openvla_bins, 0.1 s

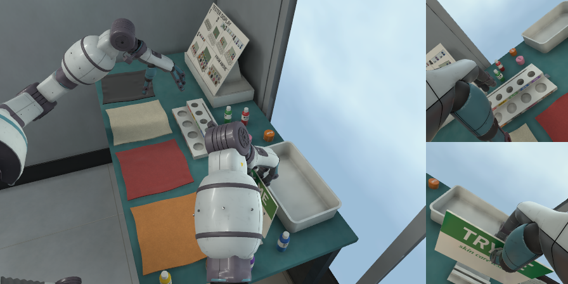R 125 114 938, -4 71 71, 93 -22 28, 0, tips 21 47 152, 30 65 154, 6 67 154. L -192 -206 1231, -4 71 71, -96 17 -22, 119, tips 21 13 152, 30 -130 154, 6 -130 154. Base. Camera 968, 4 -71 -70

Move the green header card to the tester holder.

128 128 128 128 128 128 0 128 128 128 128 128 128 128 128 128 128 128 128 128 128 128 255 128 128 128 128 128 128 128 128 128 128 135 129
